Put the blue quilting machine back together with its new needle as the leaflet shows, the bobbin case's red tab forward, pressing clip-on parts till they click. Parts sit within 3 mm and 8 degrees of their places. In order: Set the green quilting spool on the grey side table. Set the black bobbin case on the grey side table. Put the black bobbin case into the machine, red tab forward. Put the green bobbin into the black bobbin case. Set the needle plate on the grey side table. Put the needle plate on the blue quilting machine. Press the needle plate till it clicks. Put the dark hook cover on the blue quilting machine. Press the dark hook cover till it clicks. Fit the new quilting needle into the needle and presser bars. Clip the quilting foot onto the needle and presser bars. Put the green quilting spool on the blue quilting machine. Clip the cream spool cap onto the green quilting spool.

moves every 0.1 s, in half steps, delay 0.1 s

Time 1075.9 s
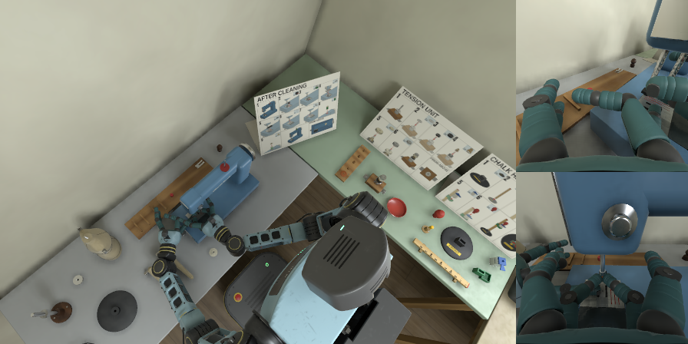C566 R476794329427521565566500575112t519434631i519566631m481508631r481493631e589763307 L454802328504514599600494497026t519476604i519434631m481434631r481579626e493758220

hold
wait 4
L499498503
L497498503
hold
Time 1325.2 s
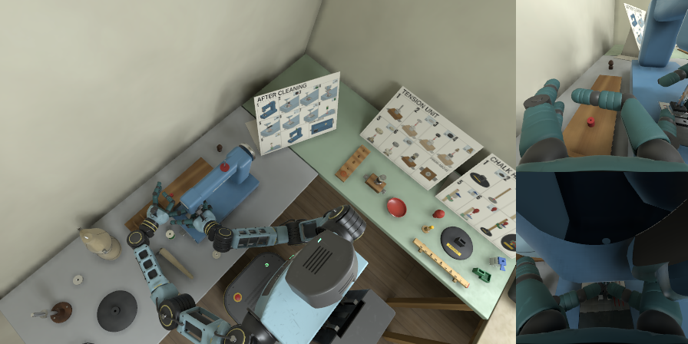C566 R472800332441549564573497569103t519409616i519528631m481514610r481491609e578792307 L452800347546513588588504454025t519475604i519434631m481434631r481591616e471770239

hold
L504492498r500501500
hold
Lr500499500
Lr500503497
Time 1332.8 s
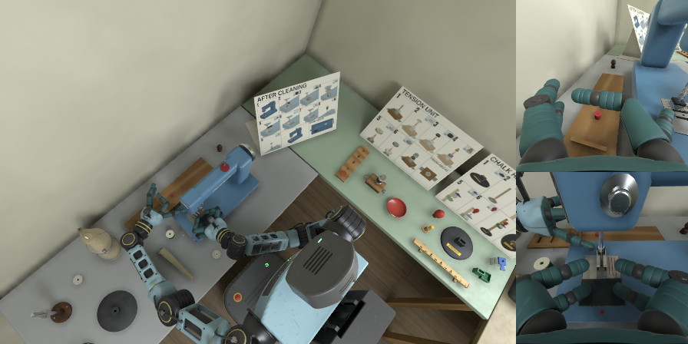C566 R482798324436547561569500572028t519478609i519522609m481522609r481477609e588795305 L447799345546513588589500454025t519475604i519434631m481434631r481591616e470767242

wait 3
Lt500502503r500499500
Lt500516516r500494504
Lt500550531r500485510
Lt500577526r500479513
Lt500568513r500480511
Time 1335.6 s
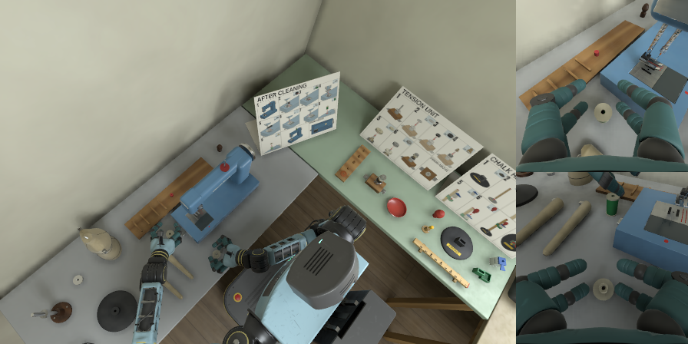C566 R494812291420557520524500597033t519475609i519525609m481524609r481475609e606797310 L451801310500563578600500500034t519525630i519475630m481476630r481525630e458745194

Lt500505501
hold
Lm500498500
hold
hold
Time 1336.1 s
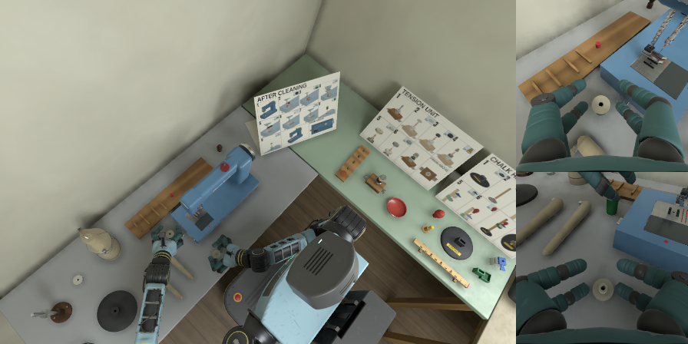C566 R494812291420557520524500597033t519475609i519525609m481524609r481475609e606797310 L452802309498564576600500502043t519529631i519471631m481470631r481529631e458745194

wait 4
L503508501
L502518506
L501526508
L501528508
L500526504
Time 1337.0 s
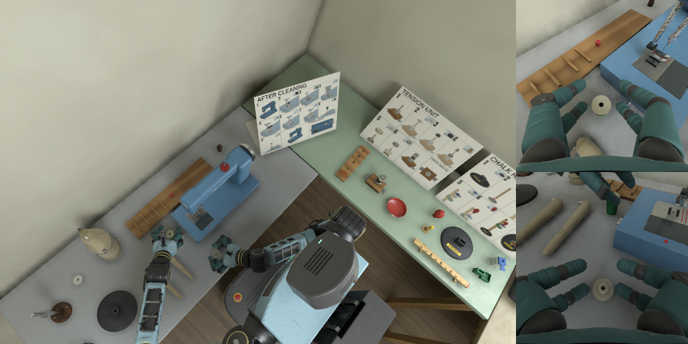C566 R494812291420557520524500597033t519475609i519525609m481524609r481475609e606797310 L452805310499564576600500502043t519529631i519471631m481470631r481529631e458747195

L501522502
L503514501
hold
hold
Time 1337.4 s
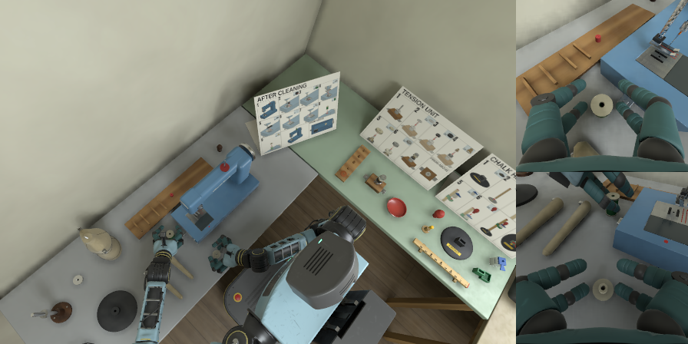C566 R494812291420557520524500597033t519475609i519525609m481524609r481475609e606797310 L451809310499564576600500502043t519529631i519471631m481470631r481529631e458748196

hold
hold
Lt500490500i500505500m500510500r500495500
hold
Lt500495500i500505500m500505500r500495500
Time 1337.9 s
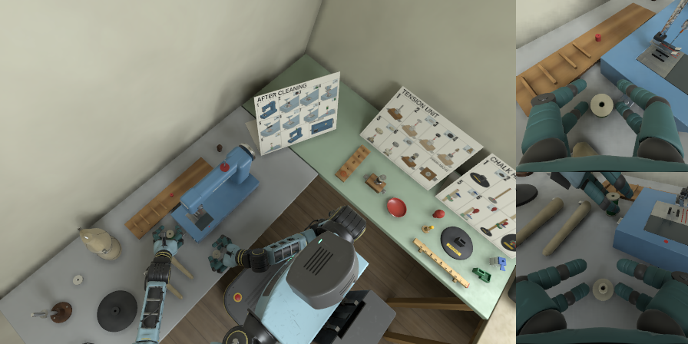C566 R494812291420557520524500597033t519475609i519525609m481524609r481475609e606797310 L451809310498564576600500502033t519523631i519473631m481476631r481526631e458748196

Lt500497500i500505500m500504500r500495500
Li500505500r500495500
Lt500497499i500504499m500504499r500496499
Lt500490497i500515495m500516495r500484495
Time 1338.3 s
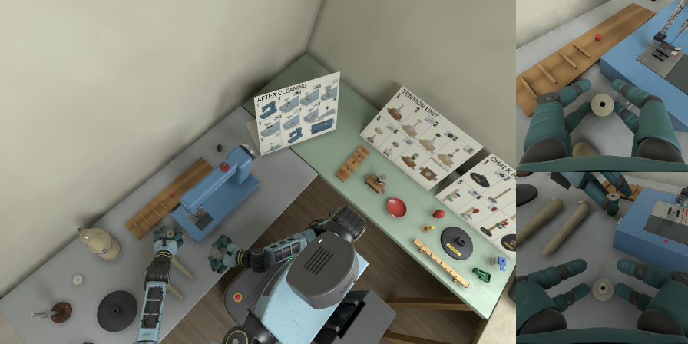C566 R494812291420557520524500597033t519475609i519525609m481524609r481475609e606797310 L451809310498564576600500502026t519520631i519478631m481478631r481523631e458748196

Lt500483493i500524489m500527488r500474489
L502494499i500523489m500527488r500473488
L502486499t500508502i500492503m500501500r500497500
L503472501t500512505m500500501
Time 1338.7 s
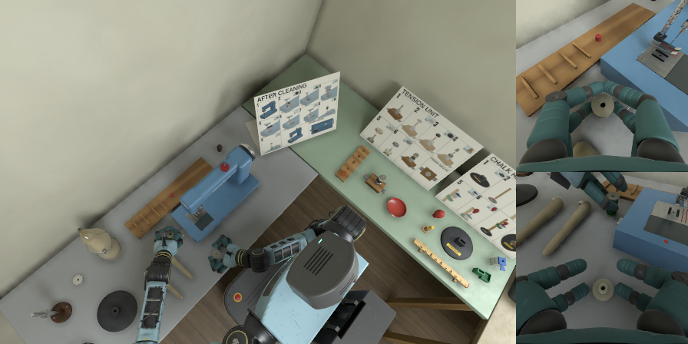C566 R494812291420557520524500597033t519475609i519525609m481524609r481475609e606797310 L451809310498564576600500502000t519507626i519495624m481481630r481522631e458748196

L503456501i500486506r500496500
L503454501m500502500r500495500
L504466500r500494499
Lm500505499
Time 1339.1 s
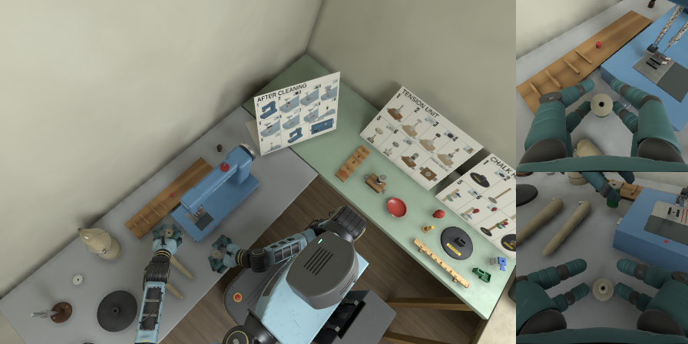C566 R494812291420557520524500597033t519475609i519525609m481524609r481475609e606797310 L451803310498564576600500502021t519519631i519482630m481478632r481522632e458747195

Lr500494499
L502496499m500506499
Lr500493499
Lm500507498r500493498
hold
L514490497500502500500m500508498
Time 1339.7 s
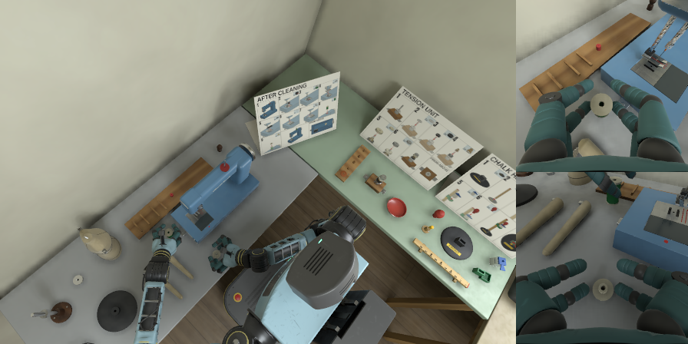C566 R494812291420557520524500597033t519475609i519525609m481524609r481475609e606797310 L451801310498564576600500502022t519519631i519481631m481478632r481521632e458746195

L533476491500506500500m500508498r500492497
L559456485498512501500m500509498
L581436482498516501500m500509497
L596422482498520501500m500510497
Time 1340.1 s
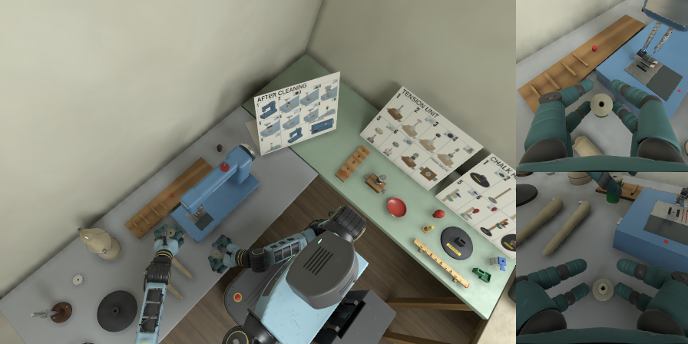C566 R494812291420557520524500597033t519475609i519525609m481524609r481475609e606797310 L456797309501565576600500499022t519519631i519481631m481478632r481521632e459744192

L604412486498522501500r500491497
L605406494497522499500m500510497
L603404503497522499500e490476513
L597400517497520499500m500511497r500490497
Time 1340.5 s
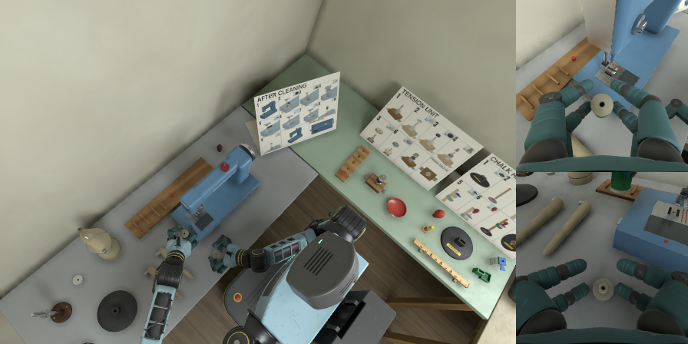C566 R494812291420557520524500597033t519475609i519525609m481524609r481475609e606797310 L470786307508565575599500489022t519519631i519481631m481479632r481521632e459741190

L592398530500516500500
L584394541502514499500r500489496
L574394554502512499500m500512496
L565394564502510499500r500488496
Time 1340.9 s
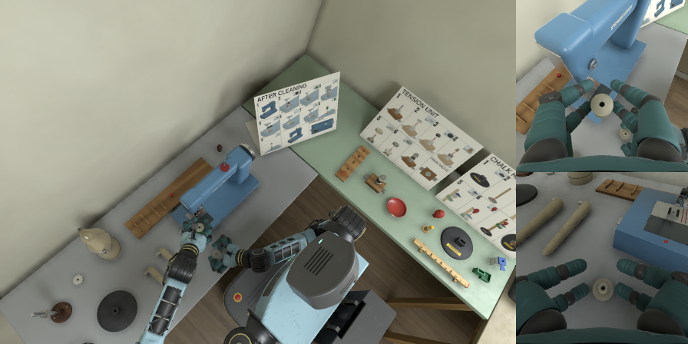C566 R494812291420557520524500597033t519475609i519525609m481524609r481475609e606796310 L486768311515566574598500479022t519519631i519481631m481479632r481521631e455738200

L556396574e478476615
Re499500507 L548398582504504498500m500512496e485468618
L544402588r500487496
L538406594504500500500m500513496
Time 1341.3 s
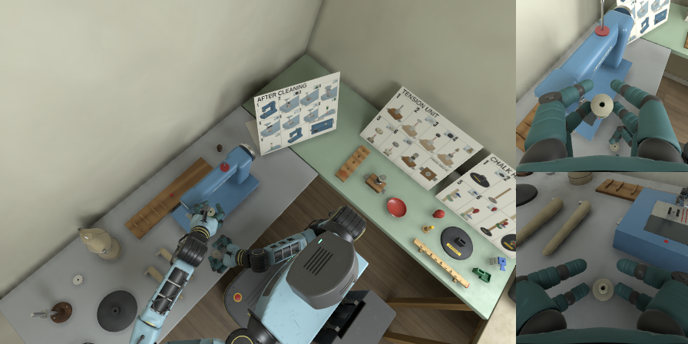C566 R494812291420557520524500597033t519475609i519525609m481524609r481475609e606797310 L494753321518565573597500476022t519519631i519481631m481479631r481521631e452735214

R504500498 L535414602504498500500
L532424610504496500500r500486496
L528434616503492501500m500514496
L525450619503490501500
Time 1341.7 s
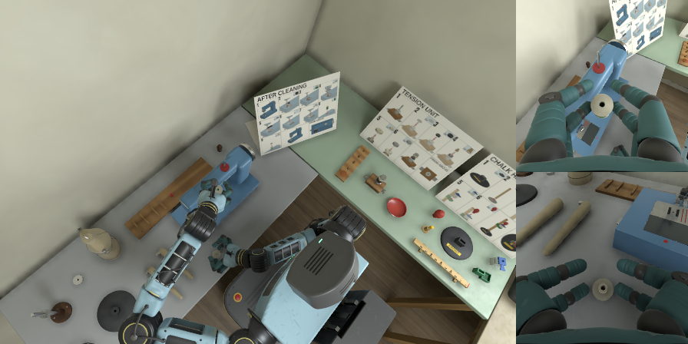C566 R494812291420557520524500597033t519475609i519525609m481524609r481475609e606796311 L500738340518564574597500476022t519519631i519481631m481479631r481521631e455727239

L523464620503488501500r500485496e551462609
L521480610503488501500m500514495r500485495
L517492595501488502500r500484495
L512500566m500515495
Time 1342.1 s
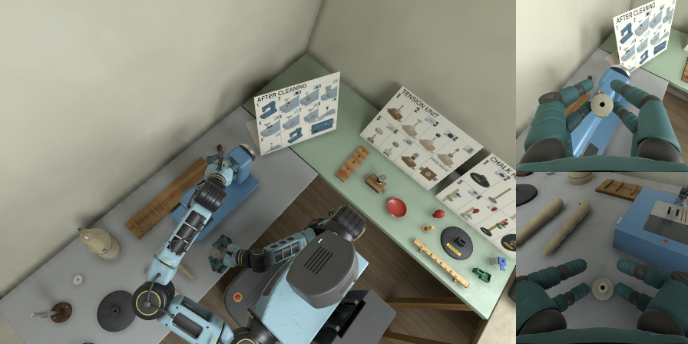C566 R494812291420557520524500597033t519475609i519525609m481524609r481475609e606797311 L503733356515564575598500481022t519519631i519481631m481479631r481521632e461723252

L507502538
Lr500483494
hold
L499500498502498499500m500516495
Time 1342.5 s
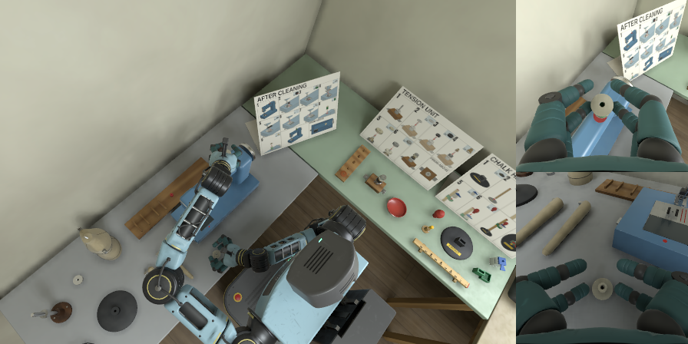C566 R494812291420557520524500597033t519475609i519525609m481524609r481475609e606797311 L505733365512565575599500484022t519519631i519481631m481479631r481521632e466721259

hold
Lr500482494
hold
Lm500517494
Lr500482493
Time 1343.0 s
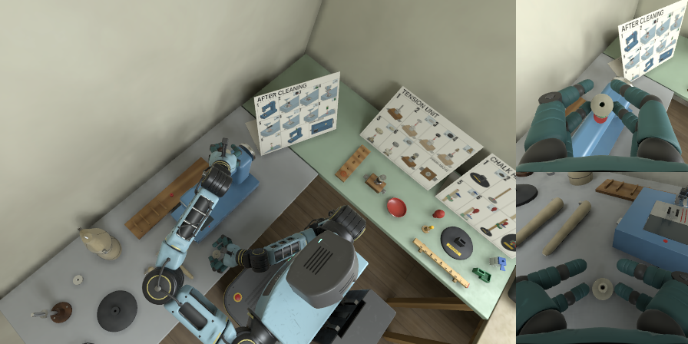C566 R494812291420557520524500597033t519475609i519525609m481524609r481475609e606797311 L504733365511564576599500485022t519519631i519481631m481479631r481521631e466722258

Lr500481493
hold
Lm500518494
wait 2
Lm500519493r500480493
hold
Lr500480492
hold
Lm500520493
L500500496r500479492
L498502490m500520492
L497506488
L498508490m500521492
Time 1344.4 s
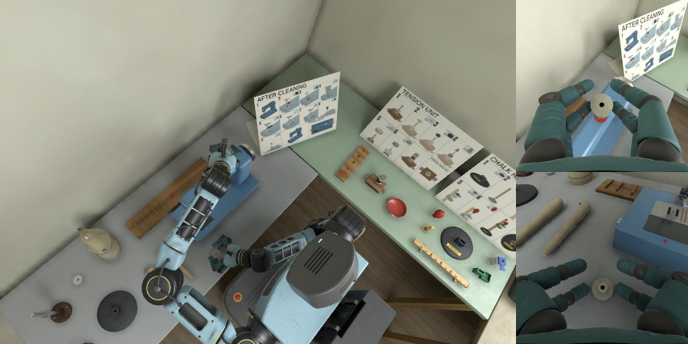C566 R494812291420557520524500597033t519475609i519525609m481524609r481475609e606797311 L504733364511564576599500485022t519519631i519481631m481479631r481520631e466722258

L500510494
L501510497
L501512497r500478492
L501510497m500522492
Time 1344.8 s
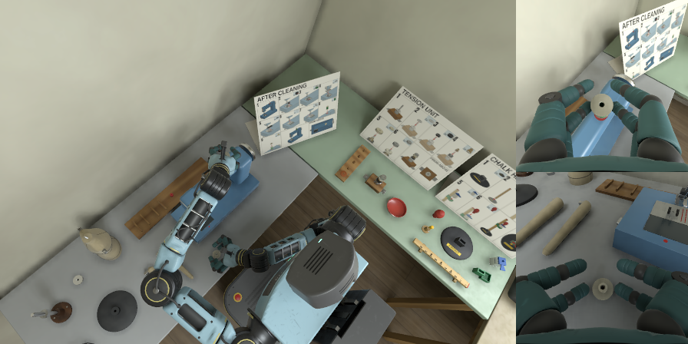C566 R494812291420557520524500597033t519475609i519525609m481524609r481475609e606797311 L504735364511564576599500485022t519519631i519481631m481479631r481520631e465723257

L501510497m500522491r500478491
hold
Lr500477491
hold
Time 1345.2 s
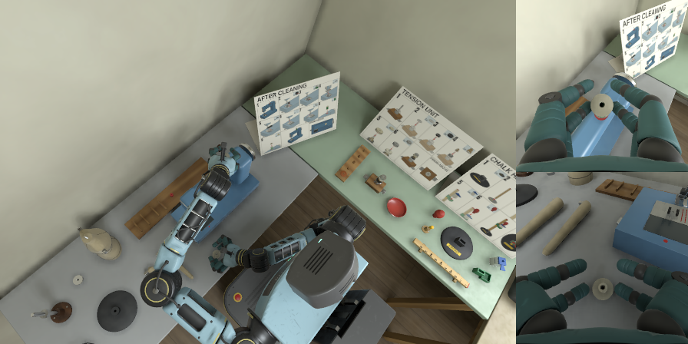C566 R494812291420557520524500597033t519475609i519525609m481524609r481475609e606797311 L504736364511564576599500485022t519519631i519481631m481479631r481521631e464724257

Lm500523491
hold
L502500499
L502518499r500476491
L502538499r500476490
L501556497
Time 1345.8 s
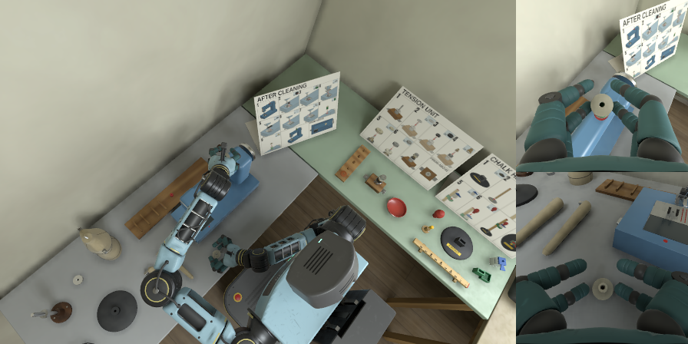C566 R494812291420557520524500597033t519475609i519525609m481524609r481475609e606797311 L504739364511564576599500485022t519519631i519481631m481479631r481520631e464725257

L501562497m500524490
L503554497e494522491
L502540499
L501524497r500475489
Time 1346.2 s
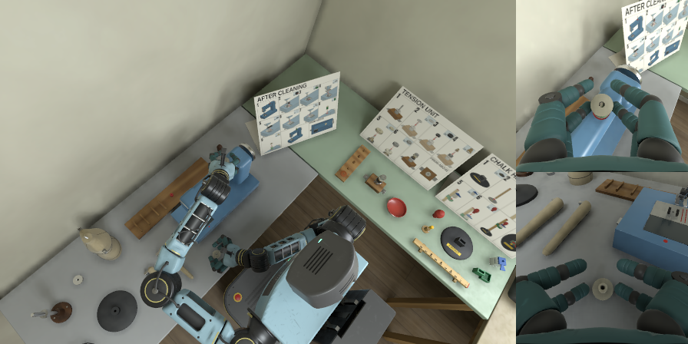C566 R494812291420557520524500597033t519475609i519525609m481524609r481475609e606797311 L504747364511564576599500485022t519519631i519481631m481480631r481520631e464729256

hold
Lm500525490
hold
hold
Lt500509500i500491501m500517492r500483492
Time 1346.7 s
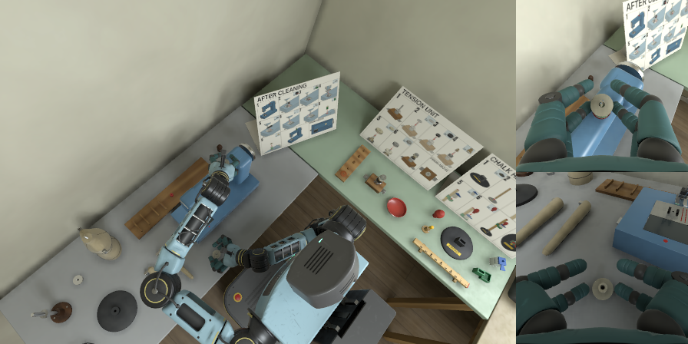C566 R494812291420557520524500597033t519475609i519525609m481524609r481475609e606796311 L504749364511564576599500485022t519519631i519481631m481479631r481520631e463730255

Lm500516492r500484492
Lt500507500i500493500m500514492r500485492
Lm500513493r500487493
L503498497m500512495r500488494
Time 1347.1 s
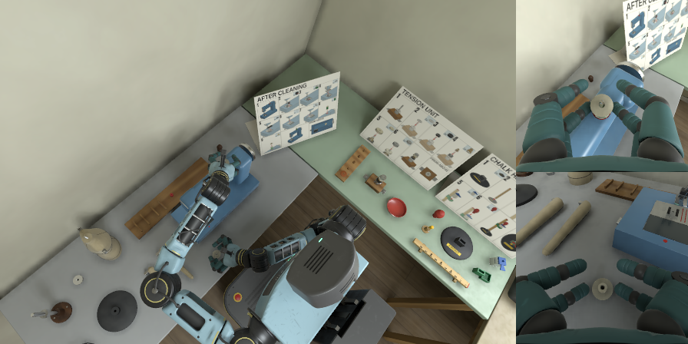C566 R494812291420557520524500597033t519475609i519525609m481524609r481475609e606796311 L504749364511564576599500485038t519527631i519473631m481479629r481521630e463730255

Lm500511496r500489495
Lm500510496r500490496
Lm500509497r500491497
Lm500508498r500493498
Lm500508498r500494498
Lm500507499r500495499
Lm500506499r500496499
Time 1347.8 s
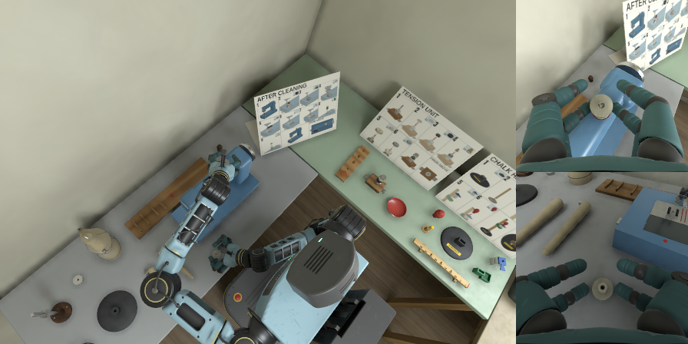C566 R494812291420557520524500597033t519475609i519525609m481524609r481475609e606796311 L504749364511564576599500485038t519527631i519473631m481478629r481521629e463730255

Lm500505499r500498500
Lm500504499r500499500
Lm500503500r500500501
Lm500502500r500501500
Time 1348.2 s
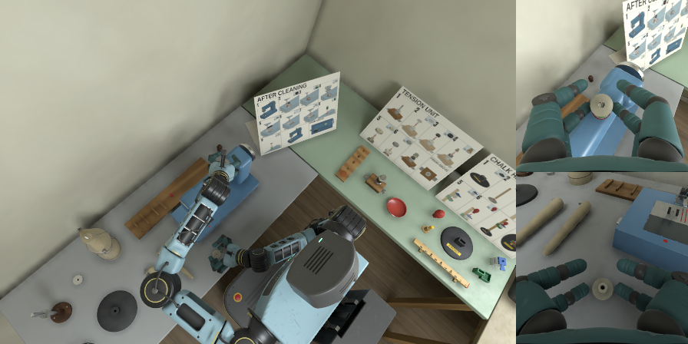C566 R494812291420557520524500597033t519475609i519525609m481524609r481475609e606796311 L504749364511564576599500485038t519527631i519473631m481478630r481522630e463730255

Lm500501500r500501500
Lm500499500r500502500
Lr500503501
Lm500498501r500504501
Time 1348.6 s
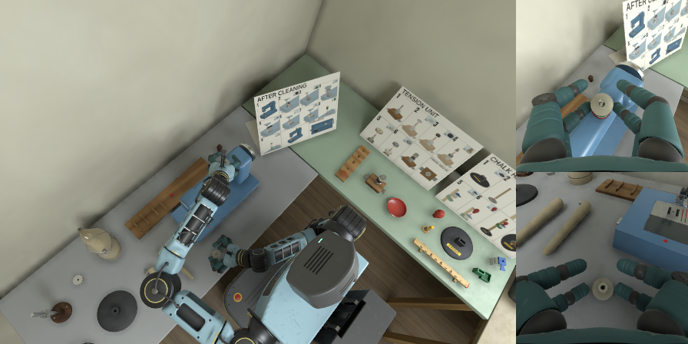C566 R494812291420557520524500597033t519475609i519525609m481524609r481475609e606796311 L504749364511564576599500485038t519527631i519473631m481477630r481523630e463730255

L502498499m500497501
L502496499m500496501
hold
Lr500501500
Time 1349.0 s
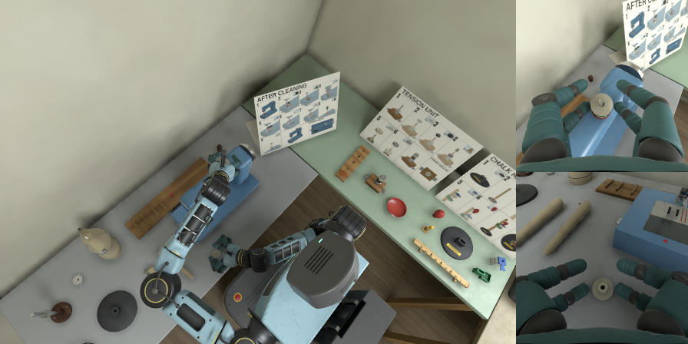C566 R494812291420557520524500597033t519475609i519525609m481524609r481475609e606796311 L504749364511564576599500485038t519527631i519473631m481475631r481527631e463730255

hold
hold
L500488496
L500476489
L499456481
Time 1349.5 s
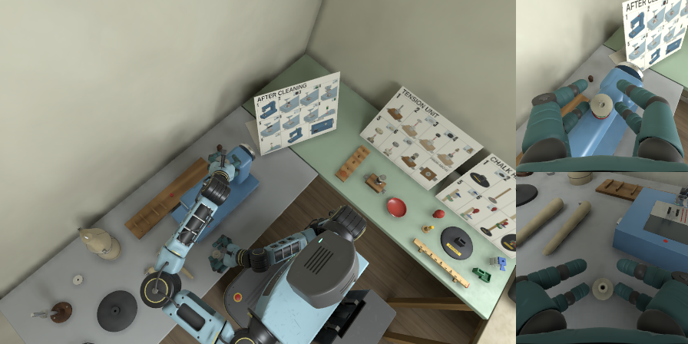C566 R494812291420557520524500597033t519475609i519525609m481524609r481475609e606796311 L504748363511564576599500485038t519527631i519473631m481473631r481527631e463729255

L499444477
L498454479
hold
hold
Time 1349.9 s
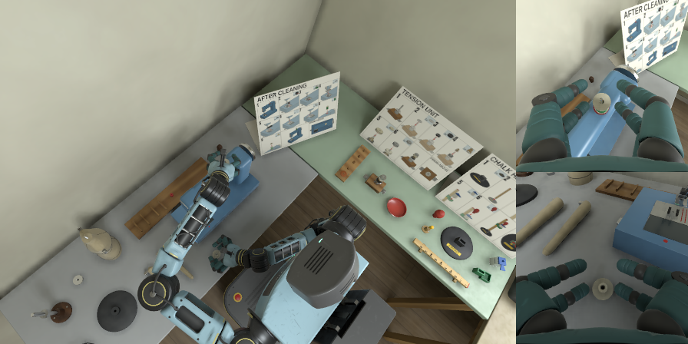C566 R494812291420557520524500597033t519475609i519525609m481524609r481475609e606796311 L503741360511564576599500485038t519527631i519473631m481473631r481527631e462726254

hold
L502498499
hold
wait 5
L482490462
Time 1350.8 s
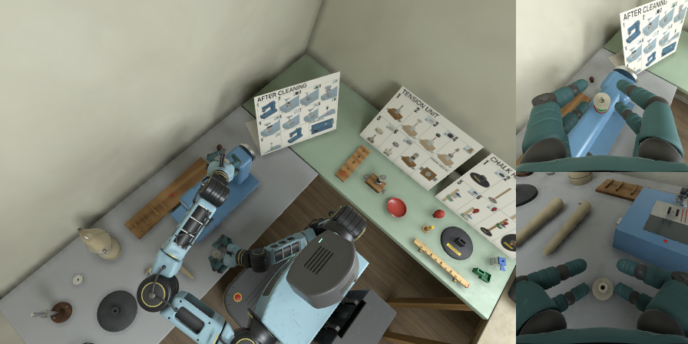C566 R494812291420557520524500597033t519475609i519525609m481524609r481475609e606796311 L503740360511564576599500485038t519527631i519473631m481473631r481527631e462726254

L460482423e462502427
L439484393502500499500e449508391
L428492380504500498500e451516373
L424504378504502500500e458518359
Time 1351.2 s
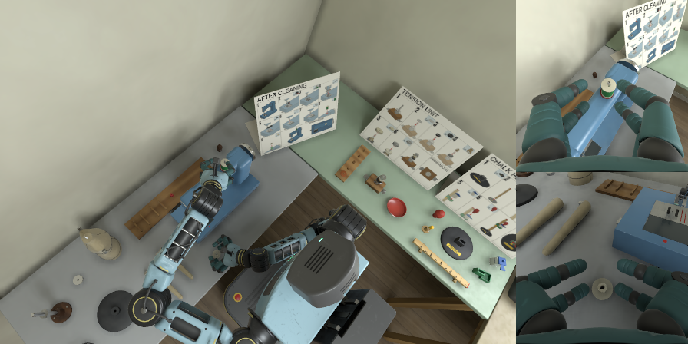C566 R494812291420557520524500597033t519475609i519525609m481524609r481475609e606796311 L495738347511563577599500485038t519527631i519473631m481473631r481527631e456727240

L423508380504502500500
L425510379504500500500
L425510379504500498500
L425510379504500498500
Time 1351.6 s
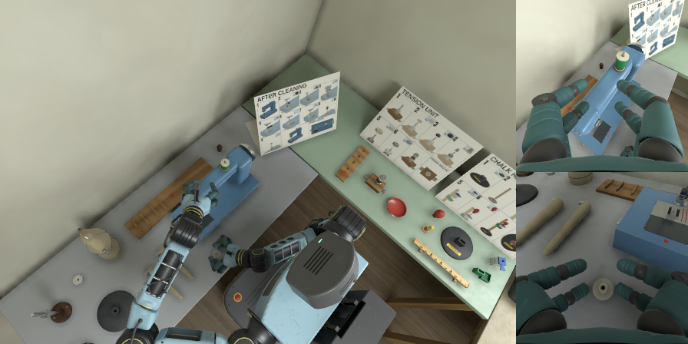C566 R494812291420557520524500597033t519475609i519525609m481524609r481475609e606797311 L483739328512560579599500485038t519527631i519473631m481473631r481527631e452730216

L425510379504500498500
L425510379504500500500
L430508386504500500500
L449506417
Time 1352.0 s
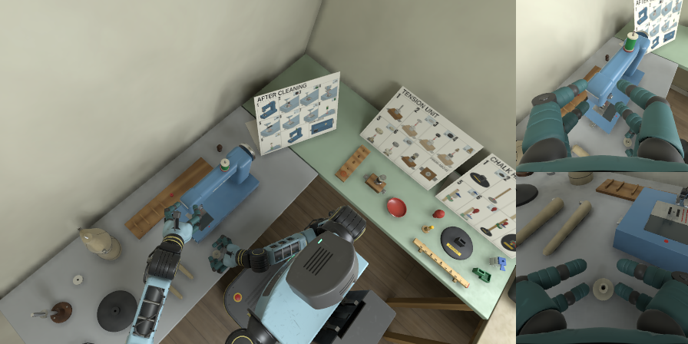C566 R494812291420557520524500597033t519475609i519525609m481524609r481475609e606797311 L471741309512558581599500485039t519527631i519473631m481473631r481527631e457731192

hold
hold
hold
hold
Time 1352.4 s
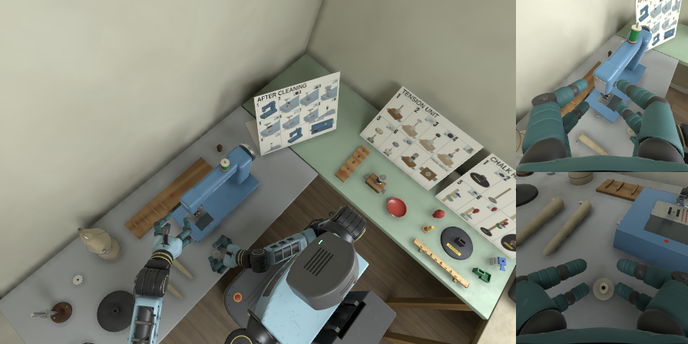C566 R494812291420557520524500597033t519475609i519525609m481524609r481475609e606797311 L467741303512557581599500485039t519527631i519473631m481473631r481527631e460730185

hold
L503498497
hold
hold
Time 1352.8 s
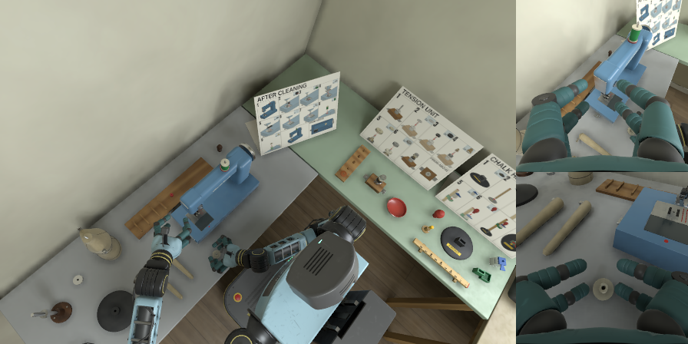C566 R494812291420557520524500597033t519475609i519525609m481524609r481475609e606797311 L467741303512557581599500485039t519527631i519473631m481473631r481527631e460730185

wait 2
R502514499
R500526500
R500532500
R503528501
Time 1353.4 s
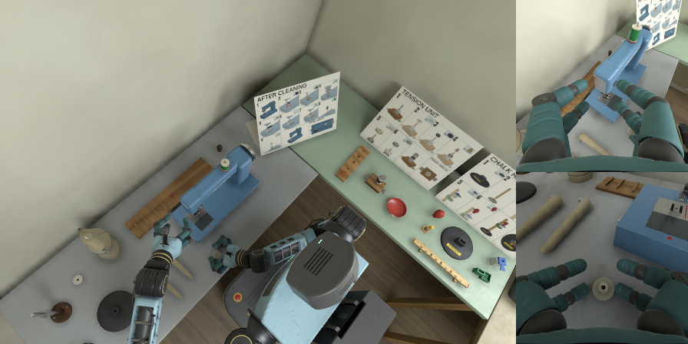C566 R493814291420557520524500597033t519475609i519525609m481524609r481475609e606797311 L467741303512557581599500485039t519527631i519473631m481473631r481527631e460730185

R503518501
hold
hold
hold
Rt500505500i500495500m500495500r500505500
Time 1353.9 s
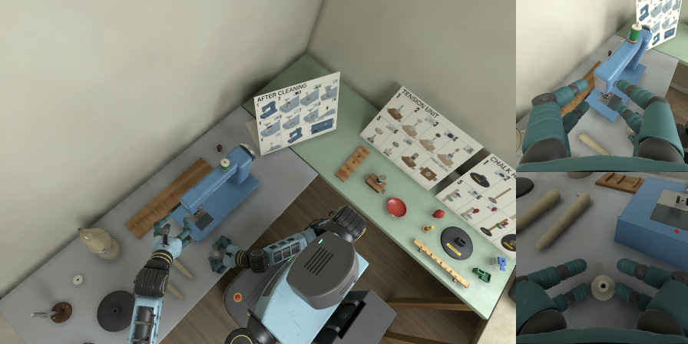C566 R493817291420557520524500597033t519475609i519525609m481524609r481476609e606797311 L467741303512557581599500485039t519527631i519473631m481473631r481527631e460730185

R502504499
Rt500505500
Rt500505500i500495500m500495500r500505500
R503504501t500501499i500498499m500498499r500502499
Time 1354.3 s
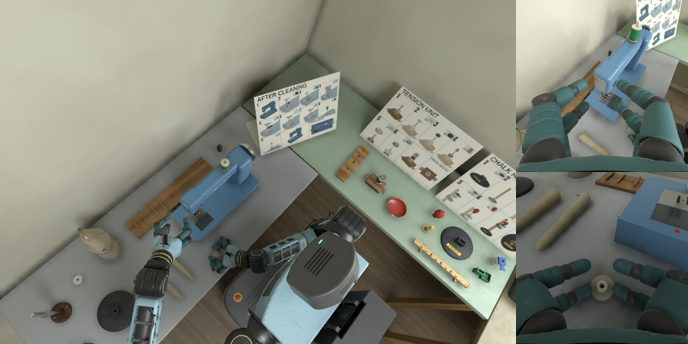C566 R493817291420557520524500597024t519480609i519520609m481521609r481479609e606797311 L467741303512557581599500485039t519527631i519473631m481473631r481527631e460730185

Rt500502498i500497498m500496498r500504498
Rt500502499i500496498m500495498r500505498
hold
R504498500t500502500
R504490500t500502499i500497499m500494498r500506498 L503498501
R503476501t500502499i500497499m500493497r500507497
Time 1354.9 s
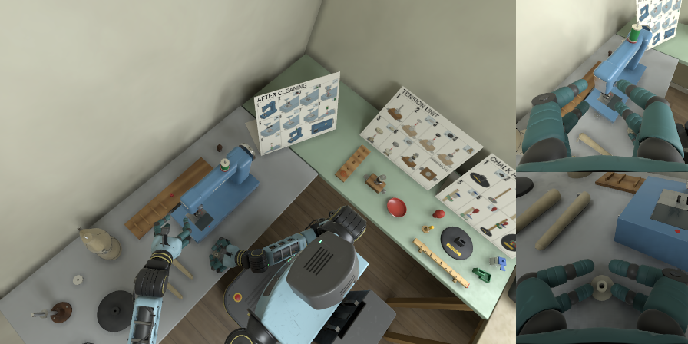C566 R493817291420557520524500597015t519484608i519515607m481519608r481481608e606797311 L467741303512557581599500485039t519527631i519473631m481473631r481527631e460730185

R502456499t500502499i500497499m500492497r500508497
R502452499t500498502i500503503m500498501r500502501
R502464499i500504503
Rr500503500
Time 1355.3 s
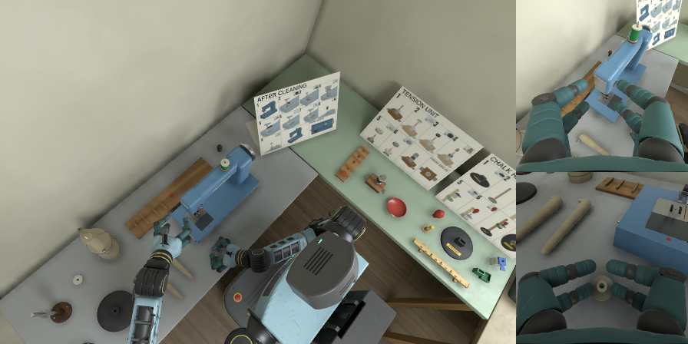C566 R494812291421557520524500597011t519486607i519513606m481518609r481481609e605797311 L467741303512557581599500485039t519527631i519473631m481473631r481527631e460730185

Rm500497499
Rr500504499
Rr500504498
R505500502m500496498
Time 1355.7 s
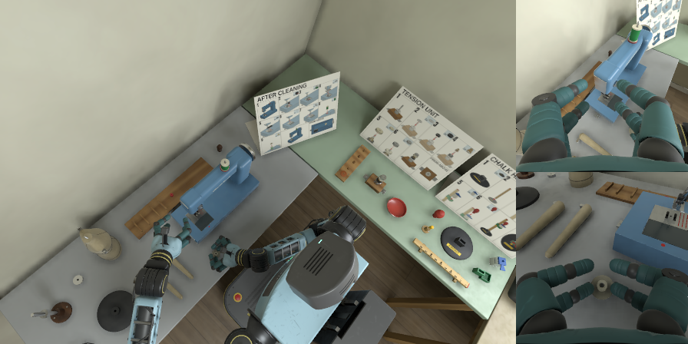C566 R493810291420557520524500597017t519483609i519516609m481518610r481482611e605797311 L467741303512557581599500485039t519527631i519473631m481473631r481527631e460730185

R516500508500496504500
R530500520500494506500m500496497r500504497
R548500532502492510500m500495497r500505497
R561502544503490512500r500505496
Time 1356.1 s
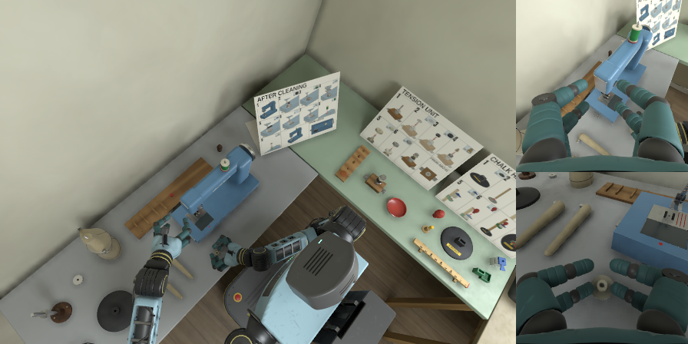C566 R496810293419556518522500598017t519483609i519516609m481518610r481482610e610796314 L467741303512557581599500485039t519527631i519473631m481473631r481527631e460730185

R569504554503486514500
R574504559503484514500m500494496
R575504562502484514500r500506496
R575500562502482514500
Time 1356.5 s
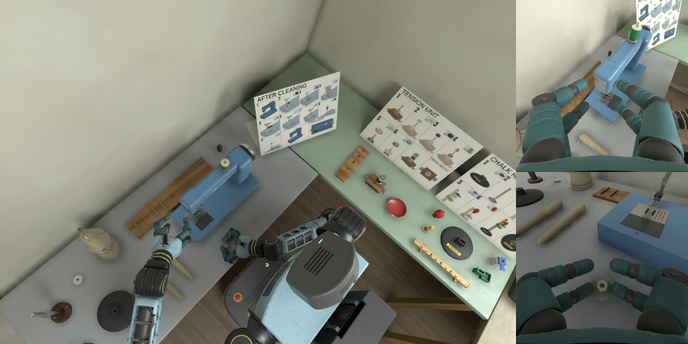C566 R505810300415551514516500599017t519483609i519516609m481518610r481482610e621791323 L467741303512557581599500485039t519527631i519473631m481473631r481527631e460730185

R576500564502480514500
R574498565501478513500m500493496r500507496
R570496566500478511500m500493495
R567492568501476508500e557382572
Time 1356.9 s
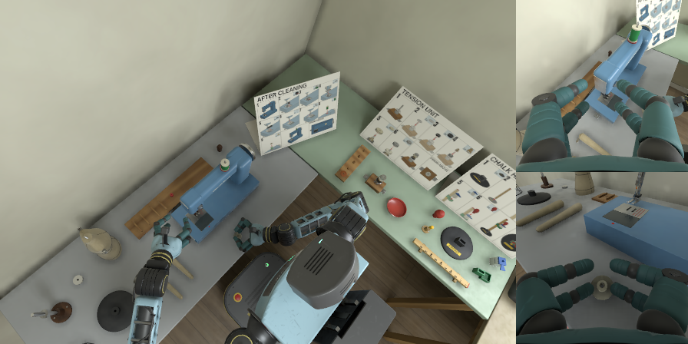C566 R518810311410543503504501600017t519483609i519516609m481518610r481482610e639774339 L467741303512557581599500485039t519527631i519473631m481473631r481527631e460730185

R561488570500472506500r500508495e542376571
R557482572502470504500m500492495e533374564
R550476570500468500500
R542468567500466496500
